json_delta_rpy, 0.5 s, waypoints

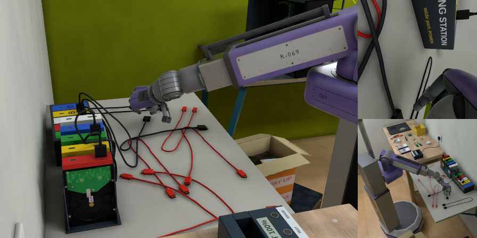R 352 -552 39, -50 -53 -68, 75 -67 -4, 11, tips 15 26 122, 15 69 123, 6 36 87, -9 31 78, -18 33 70. Base. Camera 971 518 604, -52 -74 -43, -82 57 2

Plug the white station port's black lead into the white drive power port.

{"arm": {"position": {"x": -7.6, "y": -6.8, "z": -20.1}, "rotation": {"roll": 0.4, "pitch": -0.4, "yaw": 0.5}, "thumb": {"thumb_x": 0.1, "thumb_y": 0.0, "thumb_z": 0.0}, "index": {"index_x": 0.0, "index_y": 0.2, "index_z": -0.2}, "middle": {"middle_x": 0.0, "middle_y": -0.5, "middle_z": -0.6}, "ring": {"ring_x": -0.1, "ring_y": -0.2, "ring_z": -1.1}, "little": {"little_x": 0.4, "little_y": -0.3, "little_z": -0.2}}, "base": {"forward": 0.0, "left": -0.1, "turn_left": 0.0}}
